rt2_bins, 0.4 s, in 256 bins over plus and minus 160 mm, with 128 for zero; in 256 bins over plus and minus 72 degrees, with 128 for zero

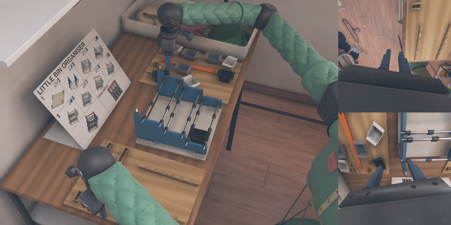R 662 -536 201, 0 0 -100, 14 99 0, 68. L 841 133 226, 0 1 -100, -62 -79 -1, 22. Camera 679 604 1105, -1 -69 -73, -100 2 0

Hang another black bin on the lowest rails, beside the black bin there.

0 150 70 93 127 128 133 98 128 128 128 128 128 128 205
